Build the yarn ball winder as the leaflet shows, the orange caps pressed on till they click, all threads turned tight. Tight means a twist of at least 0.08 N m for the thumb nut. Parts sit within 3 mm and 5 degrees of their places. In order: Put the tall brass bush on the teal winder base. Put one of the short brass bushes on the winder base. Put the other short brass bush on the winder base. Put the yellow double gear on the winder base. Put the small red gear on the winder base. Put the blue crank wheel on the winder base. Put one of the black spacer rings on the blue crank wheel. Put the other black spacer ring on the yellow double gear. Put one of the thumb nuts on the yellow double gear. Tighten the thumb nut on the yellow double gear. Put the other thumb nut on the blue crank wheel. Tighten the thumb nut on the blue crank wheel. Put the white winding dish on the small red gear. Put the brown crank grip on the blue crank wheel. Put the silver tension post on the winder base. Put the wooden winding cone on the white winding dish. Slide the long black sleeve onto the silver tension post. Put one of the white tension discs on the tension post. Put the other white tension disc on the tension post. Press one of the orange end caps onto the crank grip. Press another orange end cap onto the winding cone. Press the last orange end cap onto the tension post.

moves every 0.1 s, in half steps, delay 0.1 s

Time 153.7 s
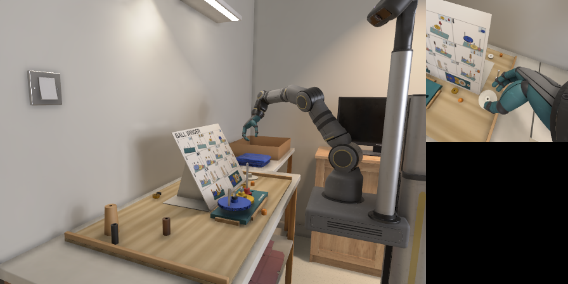C509 R549546586511579439420544542035t513515604i520563605m505563605e599500534

hold
hold
R500498500t500498501i499504501m500497498
Rt500490501i497512501m499485489
Rt500481501i496520500m499475473
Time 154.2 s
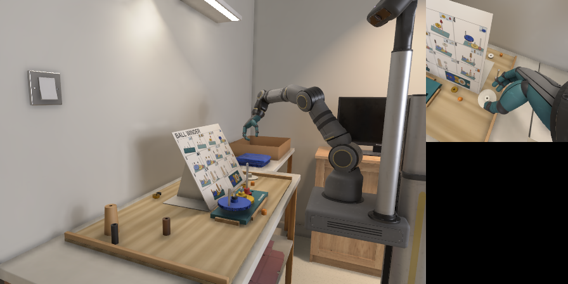C509 R549545586512579440420543542036t512514605i520565606m505561604e599500534

R500500500t500478499i495521498m500479465
Rt500483498i495514497m501489470
Rm501498487
Rm501499495
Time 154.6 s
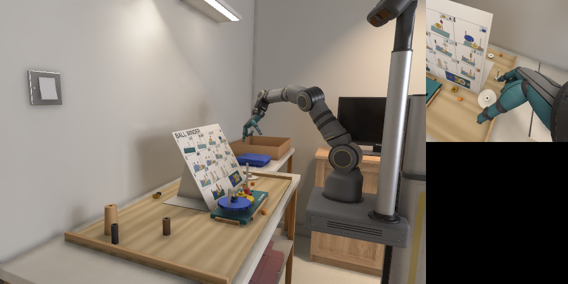C509 R549545586511579440420543542057t512492604i514587605m505537567e599500534

Rm500500497
hold
B500502500
Rm500500499 B500509500
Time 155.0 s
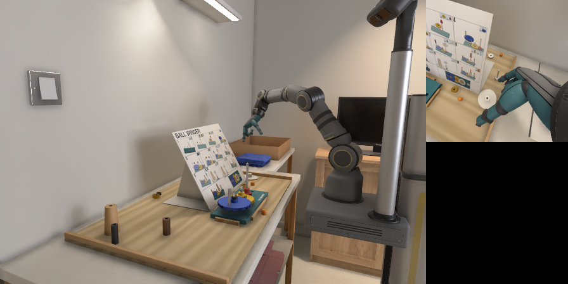C509 R549545586511579440420543542059t513490603i513587604m505536563e599500534

B500518500
B500527500
B500535500
B500543499
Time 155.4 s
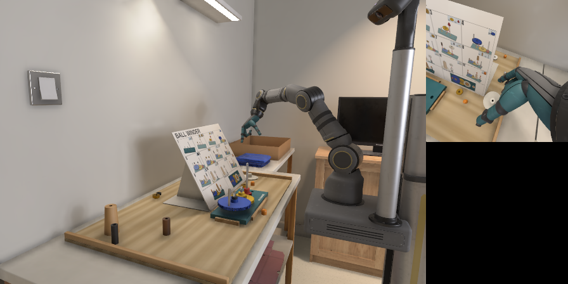C509 R546545578511579440420543542059t512490603i513587604m505536563e596500528

B501551499
B501557499
B500562500
B500566500
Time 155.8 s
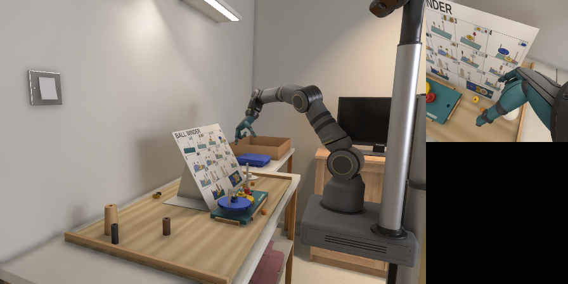C509 R536545558511579440420543542059t512490603i513587604m505536563e588500509

B500570499
B501572499
B501573499
B500572499
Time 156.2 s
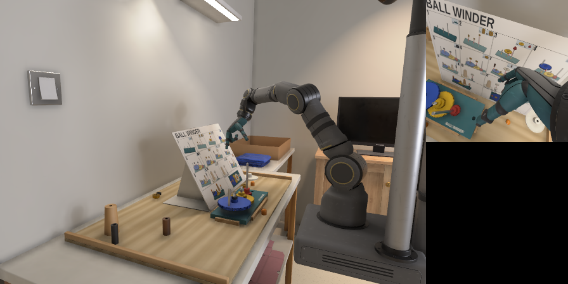C509 R524545531511579440420543542059t512490603i513587604m505536563e575500483

B500570499
B500567499
B501564500
B500559500
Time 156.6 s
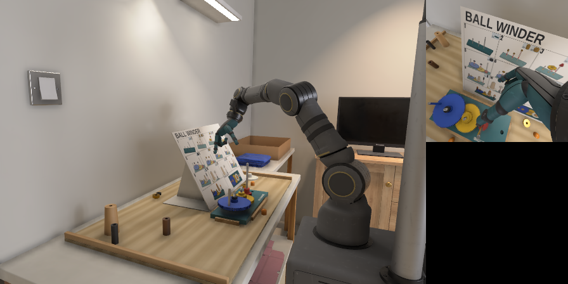C509 R512545505511579440420543542059t512490603i513587604m505536563e563500456

B500552499
B500545499
B501538500
B500530500
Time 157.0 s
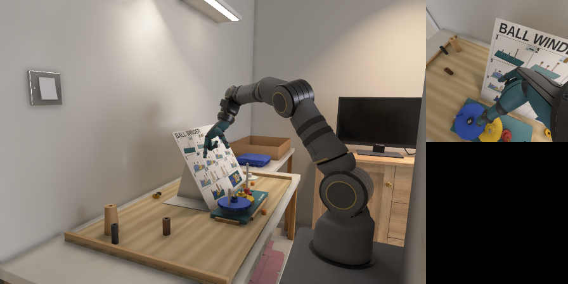C509 R503545486511579440421543542059t512490603i513587604m505536563e553500436

B500521500
B500512500
hold
hold
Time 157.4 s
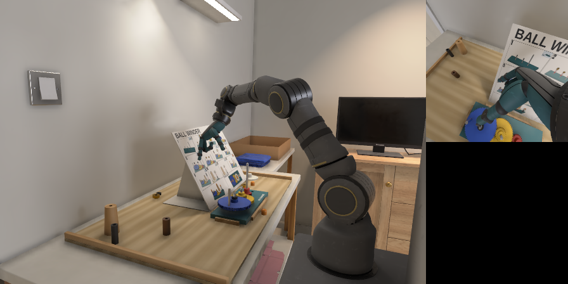C509 R499545479511579440421543542059t512490603i513587604m505536563e549500427

hold
hold
hold
hold
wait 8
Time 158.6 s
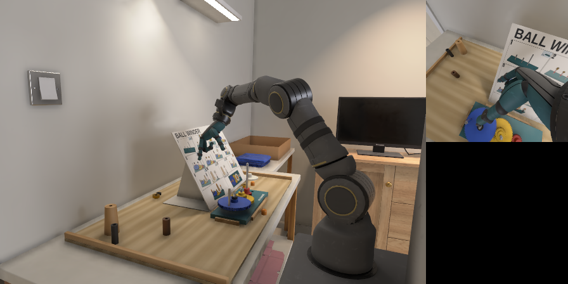C509 R499545479511579440421543542059t512490603i513587604m505536563e549500427

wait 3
R498500499t500502501i500499500
R492502491504498499500t500510501i500494501
R486506478509496499500t500516501i499489501
R470512456516492495500t501511501i500490500
R453520438525490494500t500508499
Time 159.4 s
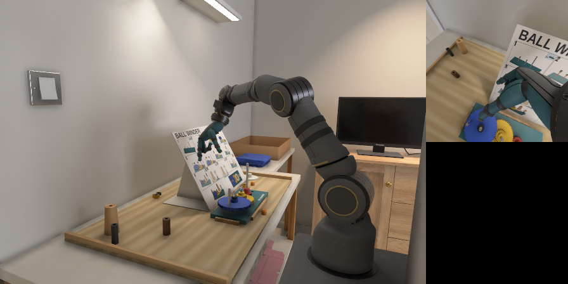C509 R498546477512581443420542543043t512501606i513578607m505536563e549499425

R433530423537486491500t500504499i500494499
R419538422548480489500t500508499i500491499
R408548454556476489500t500510500i500489500
R403556499560474491500t500509500i500495500
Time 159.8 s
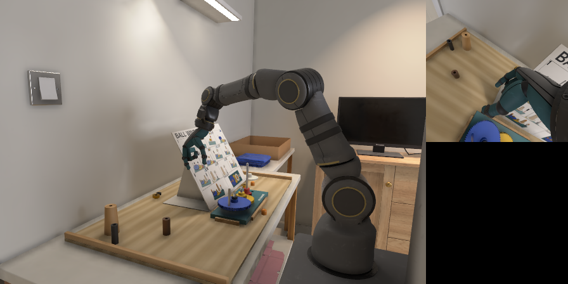C509 R485553464523591466418537544030t513509605i513568605m505536563e551494414

R409562545559476492500t500503500i500496500
R419562572557478494500t500502500
R427562585556478496500i500496499
R432562591558478498500t501511498i501488498m500500498
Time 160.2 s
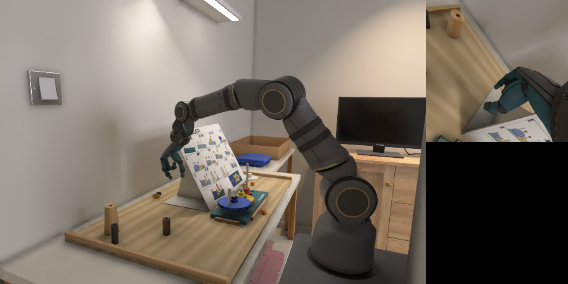C509 R469564473529595505413525543022t513515605i513562605m505536562e540499412

R435564592557478500500t500502500i500498500m500501500
R439564595554480501500i500503501m500500501
R440564596552480501500m500500501
R440562596552480501500
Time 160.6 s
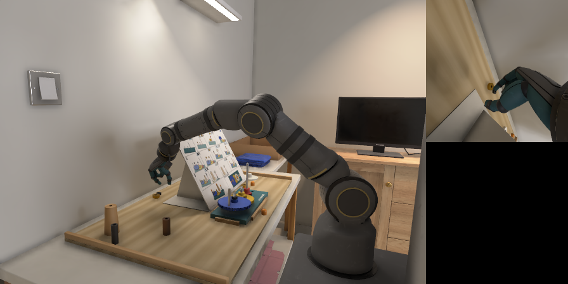C509 R457575491527587541408511536017t513518605i513560605m505537562e528510414

R445558589549482499500
R455550578542484501500
R468538557529488501500
R481526538521492501500
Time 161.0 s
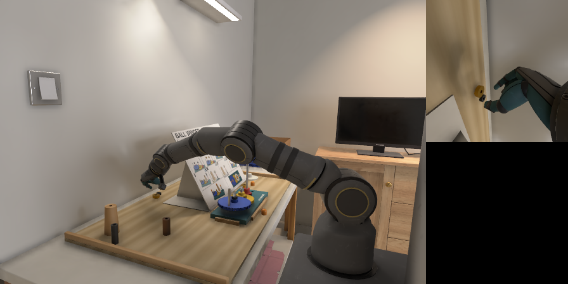C509 R446585506521572567404502528019t513517605i513562606m505537562e519527418

R490514522
hold
hold
hold
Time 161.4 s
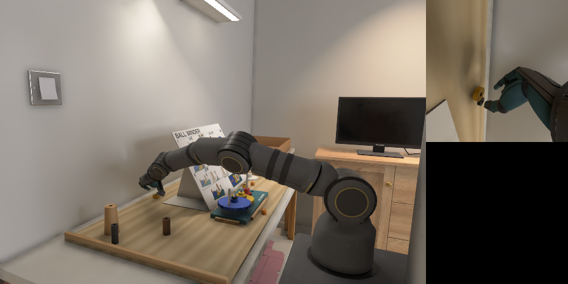C509 R444587510519567572403500525019t513517605i513562606m505537562e517533420

hold
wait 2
Re506492508
Re509488516
Re513486519
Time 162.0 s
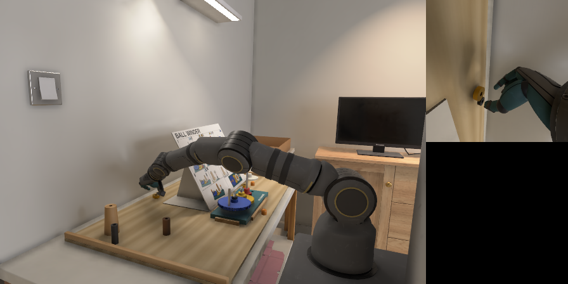C509 R444587510519567572403500525019t513517605i513562606m505537562e517533421

Re513488519
Re515488520
Re514490522
hold
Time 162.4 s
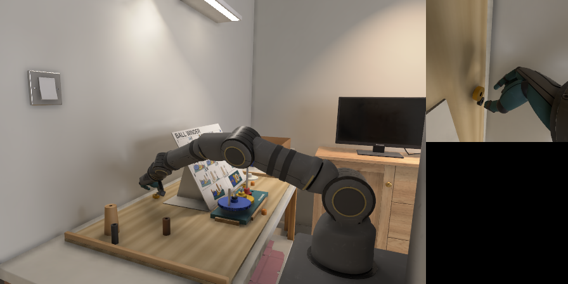C509 R444587510519567572403500526019t513517605i513562606m505537562e519531424

hold
hold
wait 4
R507504504
R513510511
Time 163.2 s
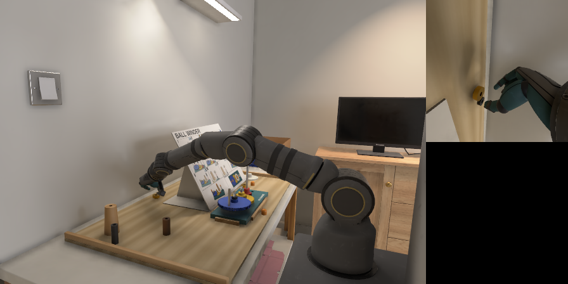C509 R444587510519567572403500525019t513517605i513562606m505537562e520530426

R515518520
R515524526
R510524527
R506520519
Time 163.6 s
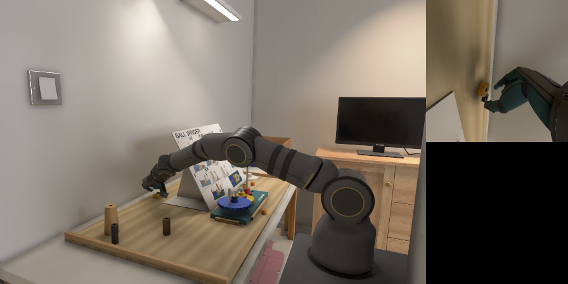C509 R446590513519567572403500526019t513517605i513562606m505537562e521531428

R504514514
R504512512
hold
R501504503
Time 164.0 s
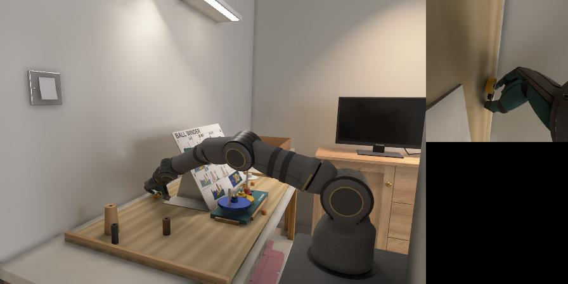C509 R447593516519567572403500525019t513517605i513562605m505537562e521534430

R501504503
Ri500501500
Rt501499500
Rt501504500i500497500
R501502503t501506500i500495500
hold
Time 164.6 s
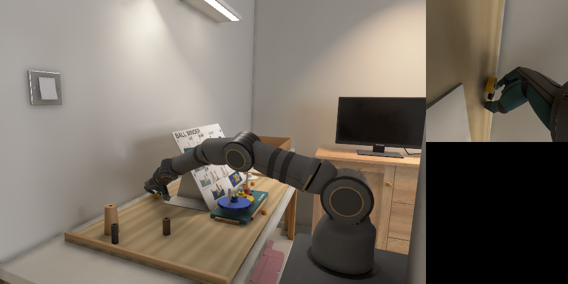C509 R447594517519567572403500525018t512518605i513561605m505537562e521535430

R502500501t501506500i500494500
Rt501505500i500494500
Rt501505500i501494500
Rt501505500i501494500
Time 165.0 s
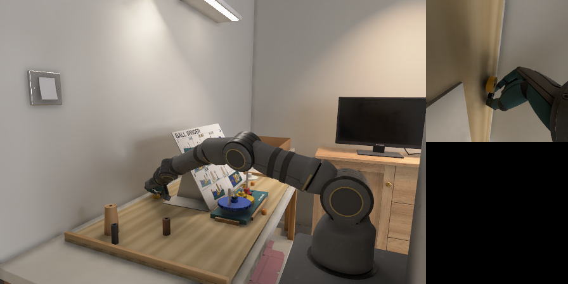C509 R447594517519567572403500525009t512524605i512555606m505536562e521534430

hold
Rt501504498i501494498
Rt501508497i501490496m500500498
Rt501511496i502488495m500500497
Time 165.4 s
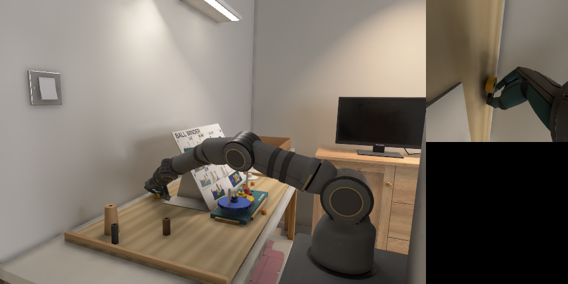C509 R447593517519567572403500525007t512525605i513553606m505536562e521534430

Rt501510497i501491497
Rt501506499i501495499m500500497
Rt501505499i500496499m500500497
Rt501506499
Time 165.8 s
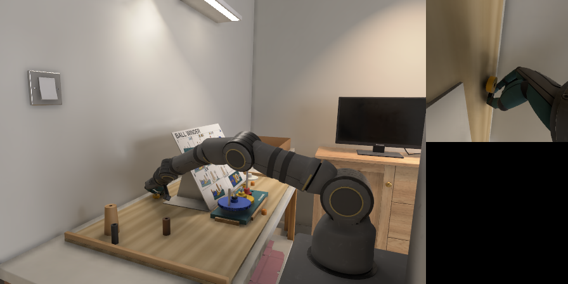C509 R447594517519567572403500525007t512525604i513552605m505537559e521534430

Rm500500497
Rm500500498
Rm500500499
R499498502
R499488502
R499476497500502500500
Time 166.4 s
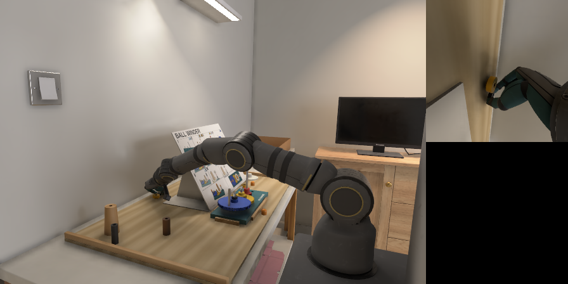C509 R447593517519567572403500525007t512525605i513552605m505537556e521534430

R491462484500516500500
R487456464500530500500
R499448434500544500500
R525442413500550500500i501495499e489456433
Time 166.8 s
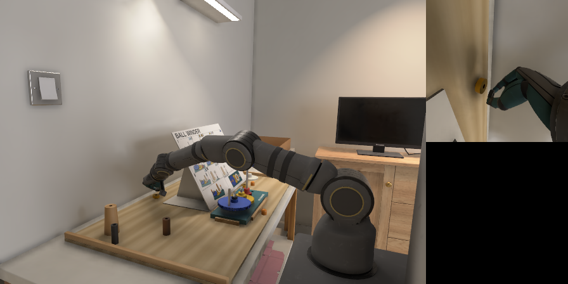C509 R446588514525567570406500534007t512525605i513553605m505537556e520534428

R551438403500546500500t501507498i501494499
R572440406501538498500t501508498i501492498m500500499
R583440410501530498500t501509497i501491497m500501498
R589442412501526498500t501510497i501490497
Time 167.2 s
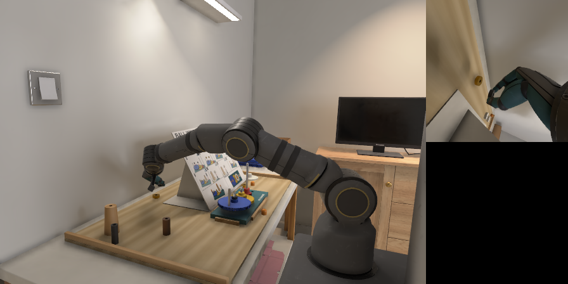C509 R454577497543567560419500558006t512526604i513553605m505537556e520522414

R590442414498526499500t502511497i502489497m500501498
R591444417498528499500i502490497
R596448420498532499500
R604454429499534497500
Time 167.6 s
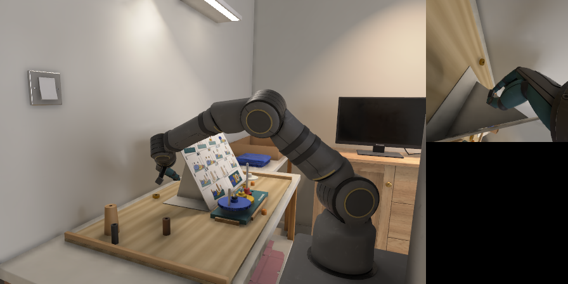C509 R471567481552567553429499571007t513526604i513552605m506538553e530506401

R613468458499540497500
R623486491499544497500
R628504522499548497500
R627516543499550497500
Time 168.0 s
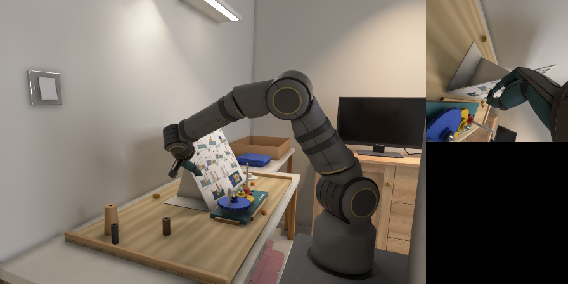C509 R491560472563567539448499585007t513526604i514552605m506538553e541497397

R625522555501550498500
R619524559500544500500
R606528555500538500500t501508498i500493498
R588532544498530499500t501506498i500494498
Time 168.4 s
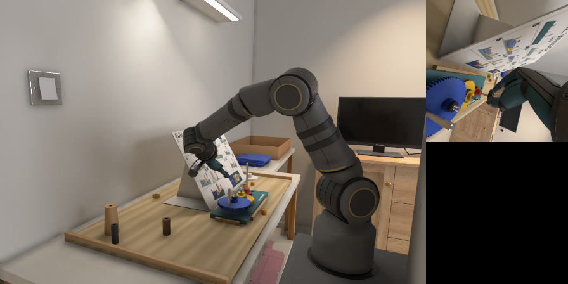C509 R515564480572567518476500597007t513526604i514552605m506538553e543496401

R554536529501518498500t501505499i500496499m500499501
R525532513500508500500m500499502
R505522504
Rm500500502
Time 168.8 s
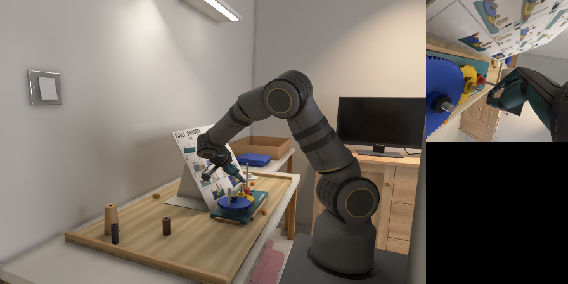C509 R527570485574567508490500599007t513525605i513553605m506537554e541498404

hold
hold
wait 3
R496500499
R494502498
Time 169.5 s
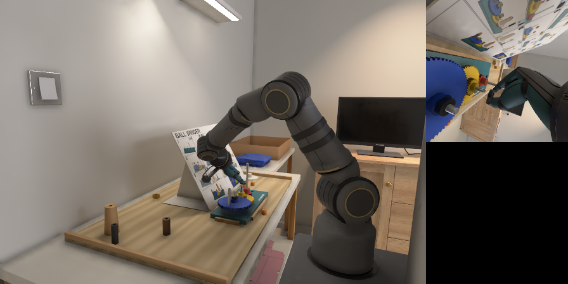C509 R527571486574567508490500599007t513525605i513553605m506537556e540498404

R494506498
R496510501
R497510501
R497508501
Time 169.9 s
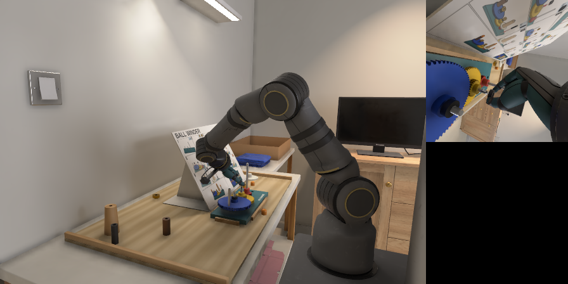C509 R526572485574567508490500599007t513525605i513553605m506537556e539499404

R499506502
R501504503
R503504503
hold
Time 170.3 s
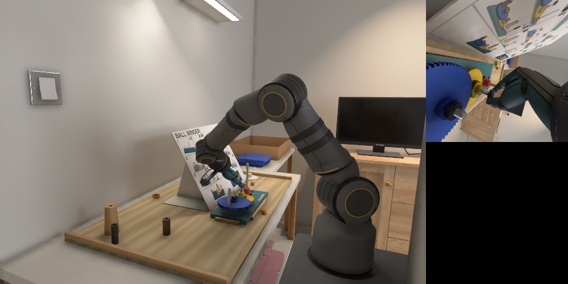C509 R526574485574567508490500599007t513525605i513553605m506537556e538499404

R501504503
R500504500
R500506500
R500506500t500505499
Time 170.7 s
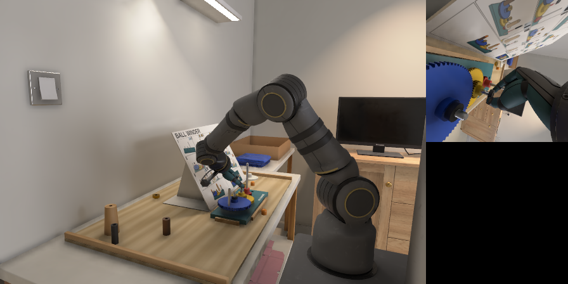C509 R526574485574567508490500599007t513525605i513553605m506537556e538500404

hold
hold
hold
R500504500
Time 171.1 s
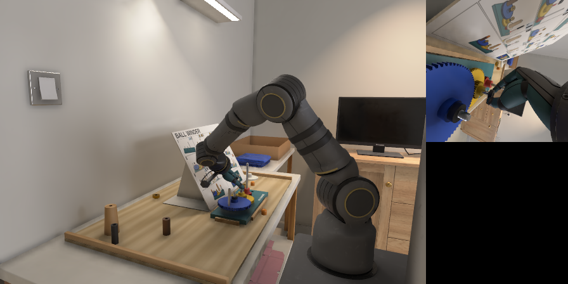C509 R526575485574567508490500599007t512525605i513553605m506537556e538500404

R500510500
R499514502
R499516502
R499516502
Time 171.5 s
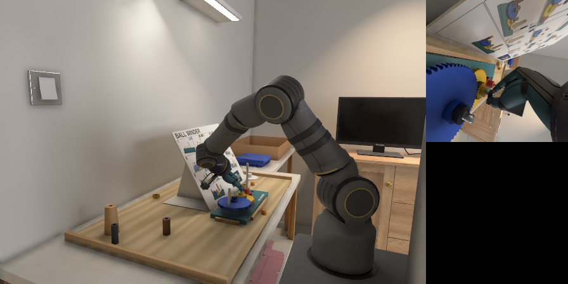C509 R526577485574567508490500599007t512525605i513553605m506537556e537500404

R500514500
hold
hold
hold
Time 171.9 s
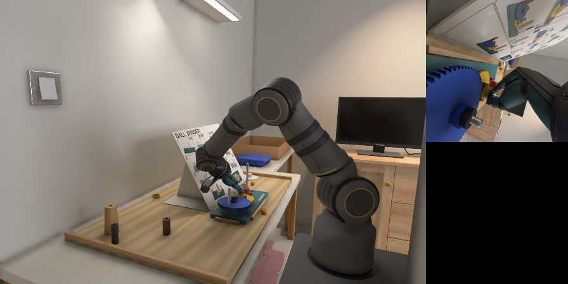C509 R526579485574567508490500599007t512525605i513553605m506537556e535502404

Rt500504499i501496499
Rt500501500i500499500
Rt500499500i500501500
Rt500499500i500501500
Rt500498500i500502500
Rt500497500i500503500
Rt501495500i500506500m500500501
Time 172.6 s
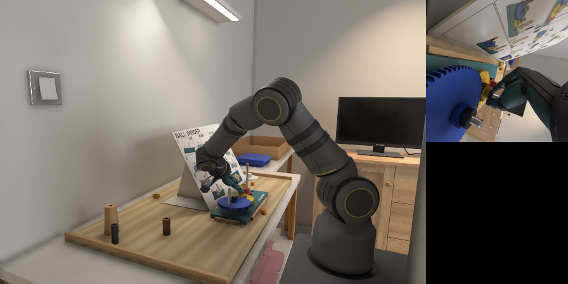C509 R526579485574567508490500599010t512523605i513555606m506537556e536502404

Rt501490500i500510500m500500502
Ri500509500
Rm500500505
hold
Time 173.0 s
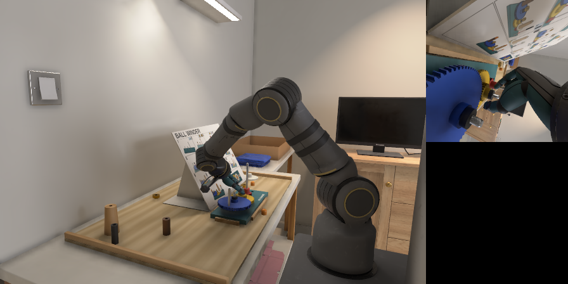C509 R526579485574567508490500599024t513514605i513565606m506537558e536502404

hold
Rm500500502
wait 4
R492494499
R484486499
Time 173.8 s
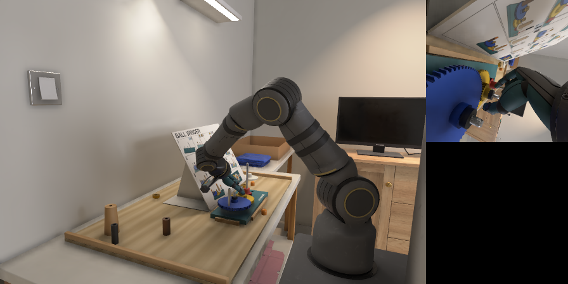C509 R526579485574567508490500599026t513513605i513566606m506537562e536502404

R467476497500498500500
R455470496499496502500
R441480489501490504500
R436496485499482508500
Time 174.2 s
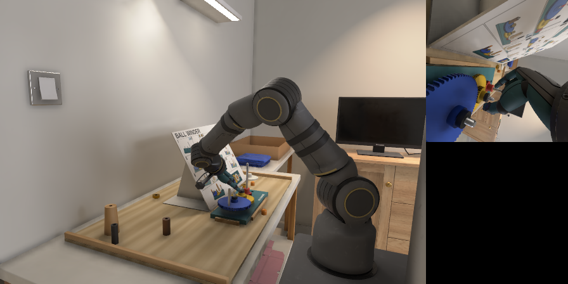C509 R521575485573567508489500599026t513513605i513566606m506537562e535502404

R444506485499482508500
R461506491500486506500
R480504496
R492502497
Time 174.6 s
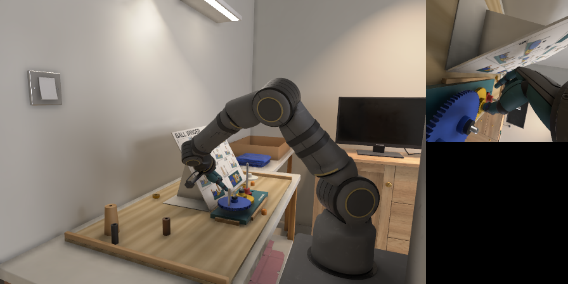C509 R510575482569571515479499598026t513513605i513566606m506537562e535502402

hold
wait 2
Rt500499500i500501500
Rt500494501i501507501m499500510
Rt500486501i504515501m498511529
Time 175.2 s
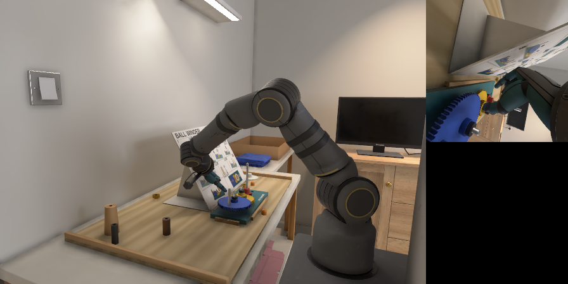C509 R509575482569571516478499598027t513512605i513566606m506537563e535502402

Rt500481499i505519499m499537540
Rt500483497i505516497m501549531
R499500502i504508497m502541514
Rm501523502
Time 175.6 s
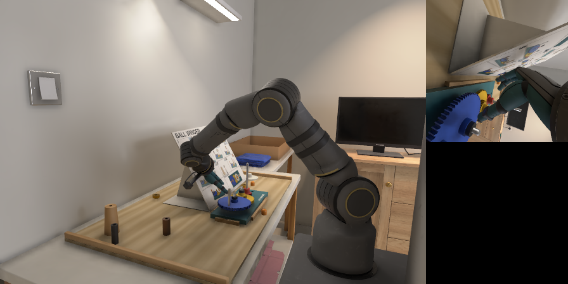C509 R509575482569571516478499598074t513493604i518586605m504575605e535502402

hold
Rt500499500
hold
hold
hold
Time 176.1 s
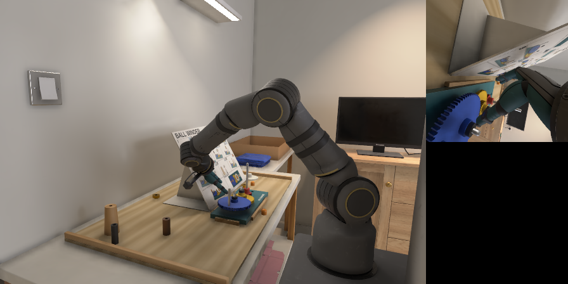C509 R509576482569571516478499598080t513489603i520585605m505589605e535502402

R502488501t500510501i500497500m500495500
R500472500t500512501i500491500m500489500
R494446494t500511501i500491500m500488500
R481428481499496502500t500511500m500488500
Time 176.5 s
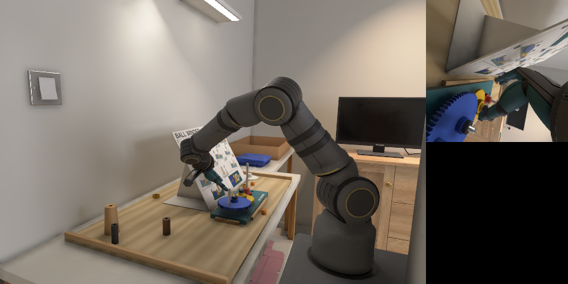C509 R509572482569571516478499598068t513499604i519578607m505582605e536501402

R456432454497482508500t500512500i501494499m500488500
R431450428497466516500t500510500i501492499m500489500
R407474418495454521500t500504500i500492500m500495500
R394492433494452523500t500503500i500496500m500497500
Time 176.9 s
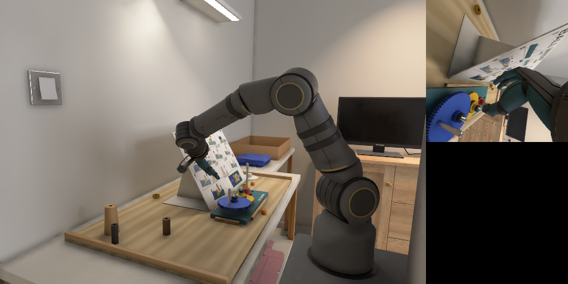C509 R500561472561576524464499593045t513511605i520569605m505568606e543496400

R388514475493454521500i500499500
R388532519492460518500t500507499i500498499m500496499
R396544558491466514500t500500499i500499500m500499500
R405548582492470512500t500499500
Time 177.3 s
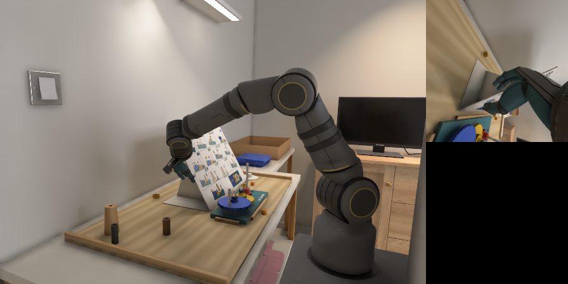C509 R479565469542583535440497580038t513515604i520566605m505565605e543496398

R412550593492474512500
R415552598494474513500
R416552599494474513500
R419552597494474513500
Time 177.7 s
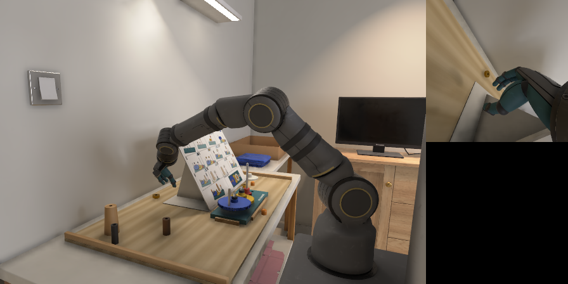C509 R461574485531588537428496569041t513512604i520566606m505566605e531506408

R425546591494478511500
R435542580494480511500
R452530560497486508500
R471520541498490506500
